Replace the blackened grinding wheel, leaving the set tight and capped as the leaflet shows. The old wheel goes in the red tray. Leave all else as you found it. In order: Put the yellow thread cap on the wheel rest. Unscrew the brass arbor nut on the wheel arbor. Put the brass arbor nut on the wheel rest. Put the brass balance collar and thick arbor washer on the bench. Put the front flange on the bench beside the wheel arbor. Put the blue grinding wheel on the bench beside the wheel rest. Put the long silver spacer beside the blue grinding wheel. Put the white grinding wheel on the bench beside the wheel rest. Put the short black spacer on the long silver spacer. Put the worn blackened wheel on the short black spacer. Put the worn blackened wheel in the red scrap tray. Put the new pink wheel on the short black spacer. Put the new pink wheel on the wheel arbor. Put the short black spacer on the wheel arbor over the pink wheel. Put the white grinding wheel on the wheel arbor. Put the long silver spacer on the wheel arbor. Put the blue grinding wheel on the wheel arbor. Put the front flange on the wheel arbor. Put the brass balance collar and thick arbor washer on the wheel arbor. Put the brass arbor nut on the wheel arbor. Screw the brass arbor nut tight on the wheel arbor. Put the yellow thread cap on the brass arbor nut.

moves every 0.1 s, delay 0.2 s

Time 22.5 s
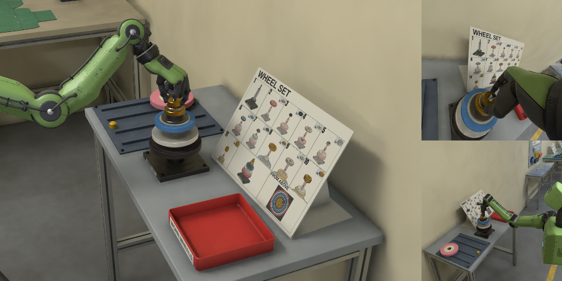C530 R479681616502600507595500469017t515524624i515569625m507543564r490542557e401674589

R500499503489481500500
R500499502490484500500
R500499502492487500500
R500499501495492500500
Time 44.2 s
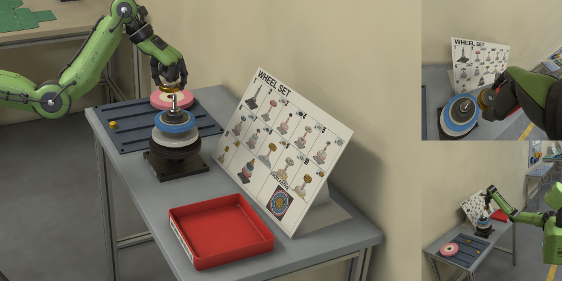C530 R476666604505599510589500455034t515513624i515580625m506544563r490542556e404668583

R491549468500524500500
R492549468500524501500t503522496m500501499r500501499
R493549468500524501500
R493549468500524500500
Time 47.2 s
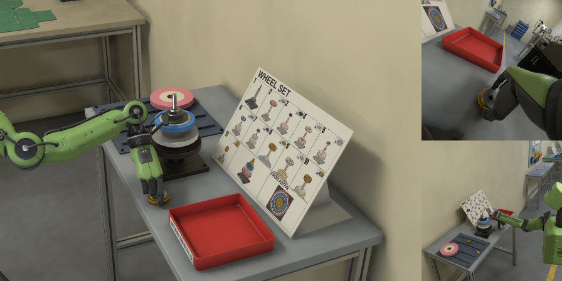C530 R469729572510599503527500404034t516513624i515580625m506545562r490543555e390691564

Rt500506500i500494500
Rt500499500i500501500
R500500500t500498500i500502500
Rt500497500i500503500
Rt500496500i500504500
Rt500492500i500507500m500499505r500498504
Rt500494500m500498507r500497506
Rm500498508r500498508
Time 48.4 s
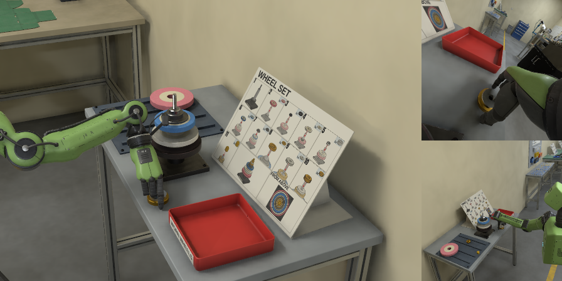C530 R469729572510599503527500404048t516503625i515590626m506543571r490541563e390691564

R501468504499498498500
R502458509499492497500
R502450518498485496500
R502446526498480496500
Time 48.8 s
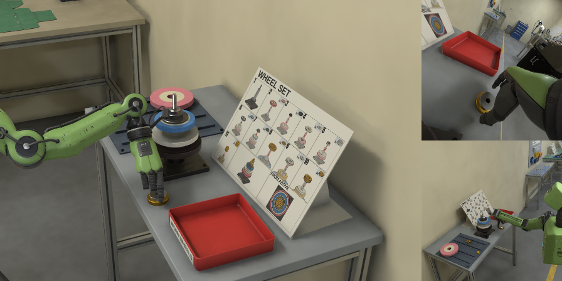C530 R469722573511599502528499404048t515503625i515590626m506544574r490541566e391689563

R500446532499478496500
R499448536500478496500
R500451539501479496500
R502452541503480495500
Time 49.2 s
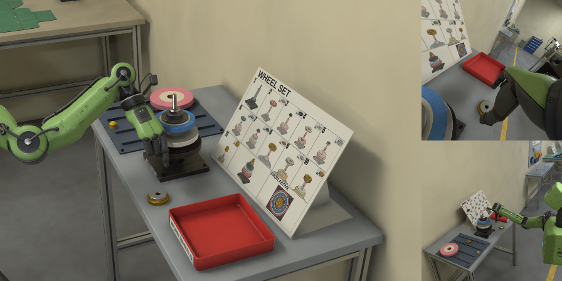C530 R470700582516599504551495414048t515503625i515590626m506544574r490541566e394685563

R505454542505483495500
R508456543508487494500
R512463540511492494500
R514472535512496495500
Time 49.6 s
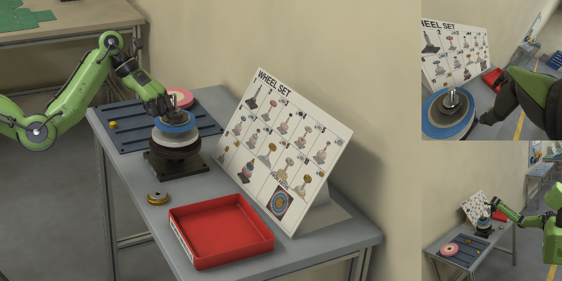C530 R471680599521597512573493432048t515503625i515590626m506544574r490541566e398681572

R514482526511499497500
R511489518509501498500
R506495509
hold
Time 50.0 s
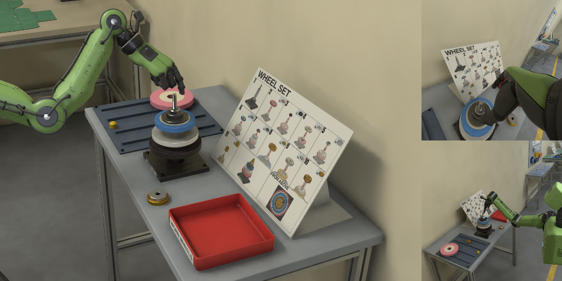C530 R476668613526592528577498437048t515503625i515590626m506544574r490541566e401675584

hold
R500500500
hold
hold
R500500500
R501501500
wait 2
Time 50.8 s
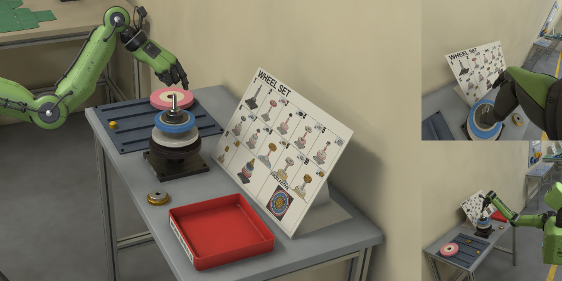C530 R478666616527591532577500436048t515503625i515590626m506544574r490541566e401674586

hold
R499509500500501500500t500504500i500497500
R499519500500502500500
R500531500500503500500i500497500
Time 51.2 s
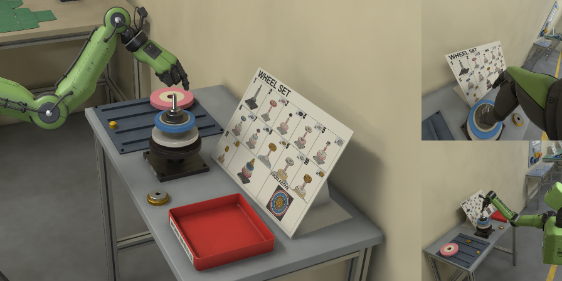C530 R478667616527591532577500436048t515503625i515590626m506544574r490541566e401674586

R500538500500503500500t499503500i500498500
R499538500500502500500t500510500i501491500m500500498r500500498
R499531501t500502500i500498500m500500501r501500500
R500522501t500510499i500490499m500500499r500500498
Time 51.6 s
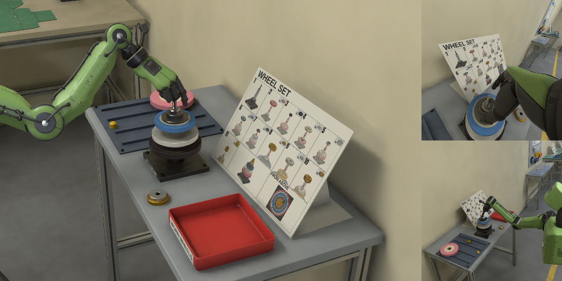C530 R478680616528591531574500433042t515508625i515586626m506544574r490541566e398681583

R500516500500501500500t500495500i500504500m500500501r500500501
R500508500i500504500
hold
hold
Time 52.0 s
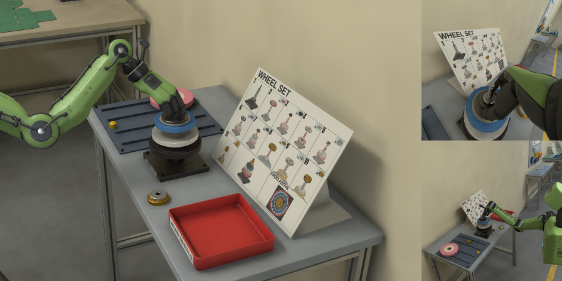C530 R478689616528591531574500432035t515513625i515581626m506544573r490541565e395686581

hold
Rt500504500i500496500
Rt500512500i500489500
Ri500489500
Rt500510500i500488500
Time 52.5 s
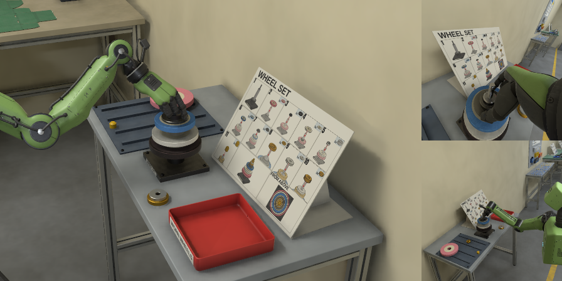C530 R478689616528591531574500432038t515510625i515583626m506544574r490541566e395686580

Rt500499500i500498500
Rt501507498i501490498m500500499r500500499
Rt501516497i502482496m500500497r500500497
Rt502523495i503477494
Rm500500497r500500497
R500495501t502524495i503476494m500500497r500500497
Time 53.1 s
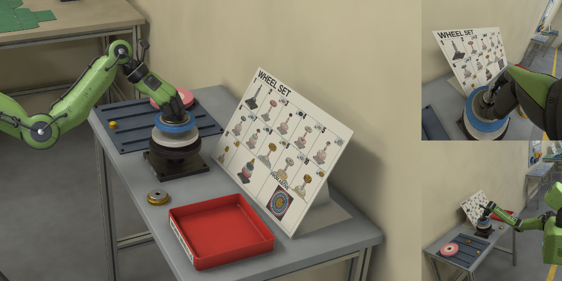C530 R478689616528591531573500432028t515517624i515574625m506544573r490541565e395686580

R500488501m500500497
R500477501500499499500m500500497r500500497
R499468500
R499461500500498500500m500500497r500501497
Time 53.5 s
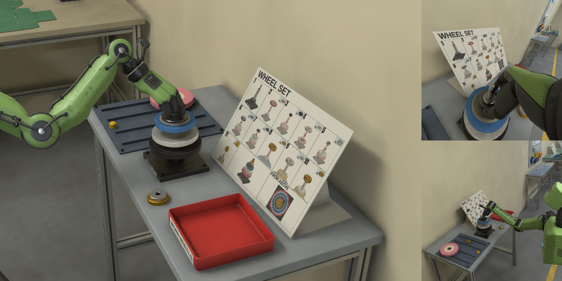C530 R478688616528591531574500432027t514517624i516574625m506544569r490541561e396685581

R497460501500498500500
R487463509501496498500m500500497r500501498
R473470517501494496500
R457488523500492495500t504524495m500501498r500501499
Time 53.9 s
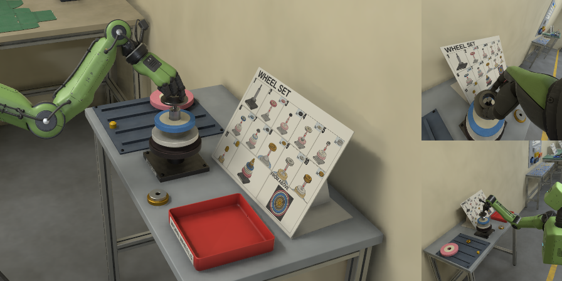C530 R478674616528591532575500434027t514517624i516574625m506544565r490541558e400678584

R447509522499492495500
R448532515498492497500
R455547507497494499500
R462557500497495501500
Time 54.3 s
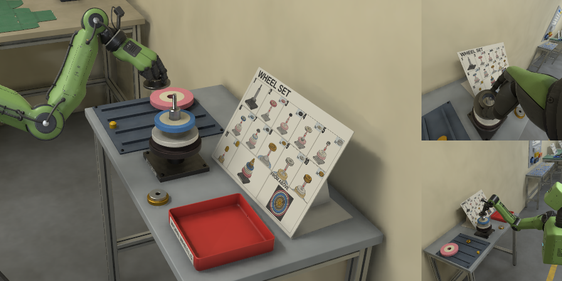C530 R463668624531589535581495442027t515517624i516573625m506545563r490543556e397684585

R467561496497496502500
R474563492497497503500
R480563490498499504500
R490559490501502504500
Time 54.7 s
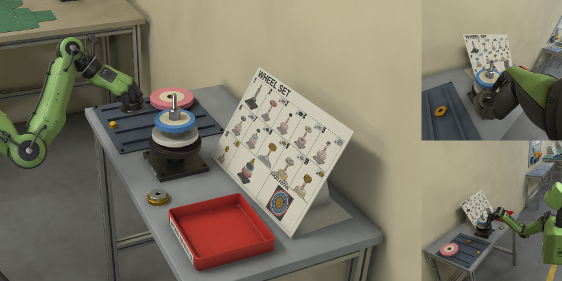C530 R447690624529590533585492448027t515517624i516573625m506545563r490543556e384700574

R498553491503504504500
R506538494503505503500
R508524497503505502500
R506510500502503501500
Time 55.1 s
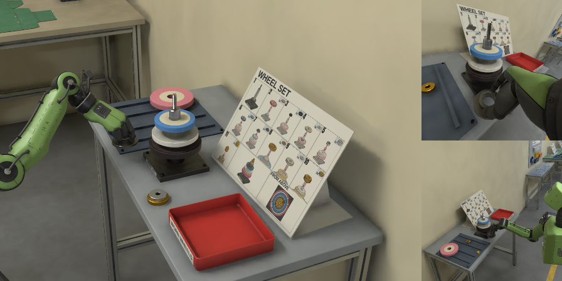C530 R442715620525591533585496447027t515517624i516573625m506545563r490543556e372708563

hold
R500499500
hold
R499500500
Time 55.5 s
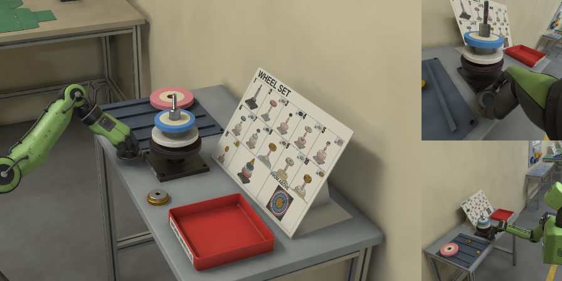C530 R444721619524591535582500443027t515517624i516573625m506545563r490543556e371708562

R499506499501500500500
R499513499
R500514499
R500510500501499500500
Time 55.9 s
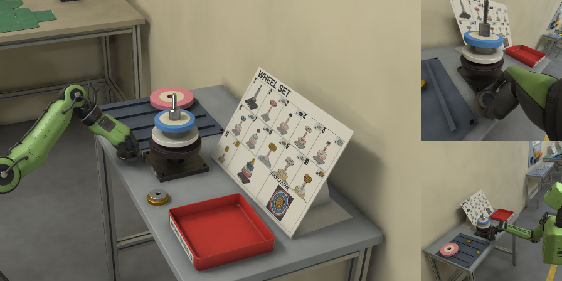C530 R444722619524591535582500443027t515517624i516573625m506545563r490543556e370709562

R499505500
hold
hold
hold
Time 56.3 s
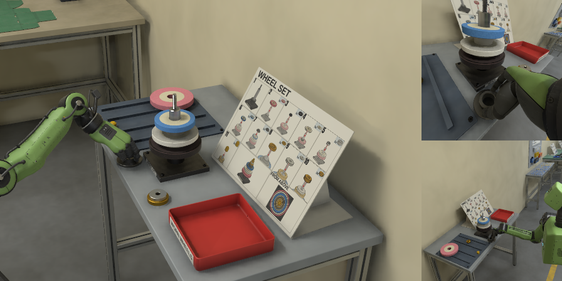C530 R444727619524590536583501444027t515517624i516573625m506545563r490543556e368710560

R500500501t502519497i501482496
Rt500506499i500494499
Rt500499500i500501500
Rt500498500i501502500
Rt500497500i501503500
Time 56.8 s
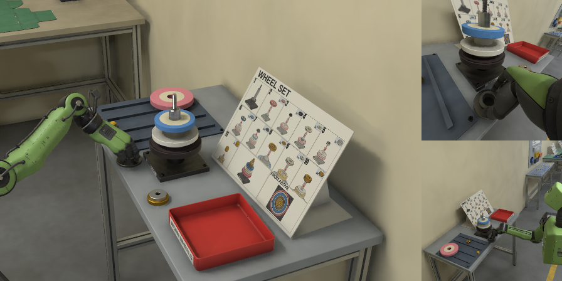C530 R444727619524590536583501444028t515517625i515574625m506545563r490543556e368710560

Rt500496500i500504500
Rt500493500i500509500m500499505r500499504
Rt500495500i500507500m500499506r500499505
Rt500498500i500504500m500500506r500499505
Rm500500506r500499505
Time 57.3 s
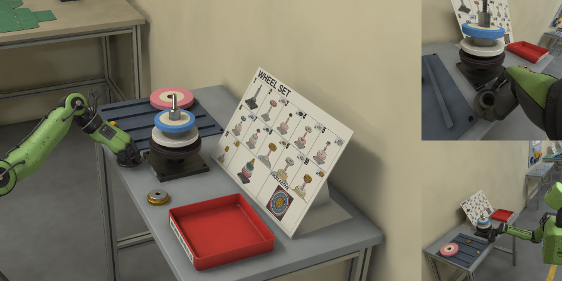C530 R444727619524590536583501444036t515511625i515580626m506545564r490542557e368710560

R500498500m500500505r500499505
R500491500500501500500
R500480500500503500500m500500502
R501467501500505500500
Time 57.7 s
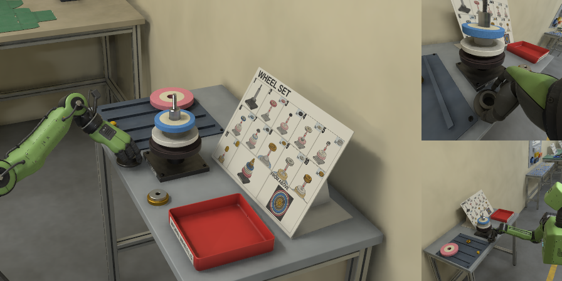C530 R444727619524590536583501444040t515509625i516584626m506544572r490541564e368710560

R503456502500506499500
R507448503500505498500
R512444504501505498500
R517444505502504497500
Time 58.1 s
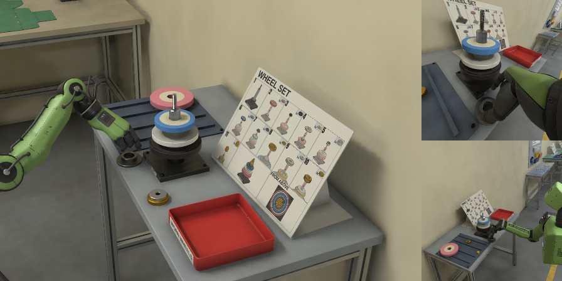C530 R445715619526590535579501439040t515509625i516584626m506544574r490541566e374707564

R521446506503502495500
R525447506504501494500
R527448505504501493500
R528448503505500493500
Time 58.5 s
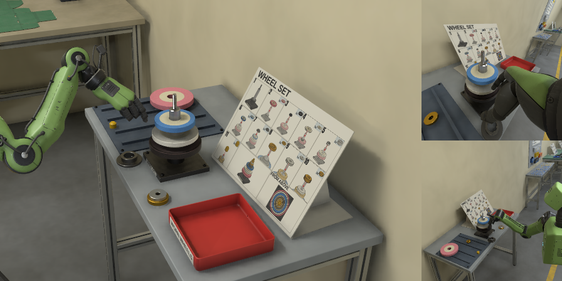C530 R452692621532587536576499435040t515509625i516584626m506544574r490541566e385699573

R527448502505500492500
R525448500505500492500
R524447498505500492500
R523447495506501491500
